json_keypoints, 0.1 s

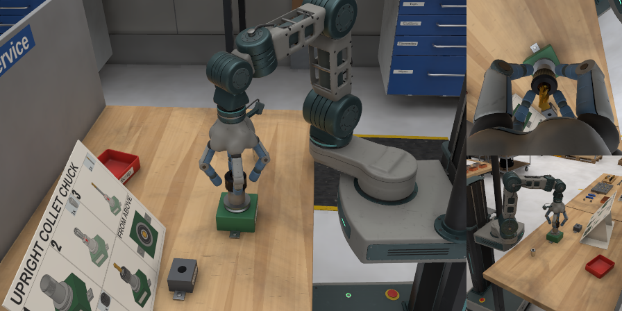R 434 109 128, 0 0 -100, -15 99 0, 61, tips 0 -40 157, 40 0 157, 0 40 157, -40 0 158. Base. Camera 381 1015 834, 5 -81 -58, -100 -2 -5
{"arm": {"points": [433.5, 109.2, 248.5, 440.0, 68.6, 128.6, 428.1, 149.2, 128.3], "thumb": [0.0, -40.2, 157.3], "index": [40.1, 0.0, 157.3], "middle": [0.0, 40.3, 157.1], "ring": [-39.9, 0.0, 157.5]}, "base": [0.0, 0.0, 0.000]}

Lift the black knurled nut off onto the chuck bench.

{"arm": {"points": [434.5, 108.8, 248.2, 420.9, 70.3, 128.3, 446.8, 147.3, 128.1], "thumb": [0.0, -40.6, 157.3], "index": [41.0, 0.0, 157.2], "middle": [0.0, 39.9, 157.0], "ring": [-39.7, 0.0, 157.4]}, "base": [-0.1, 0.0, 0.000]}
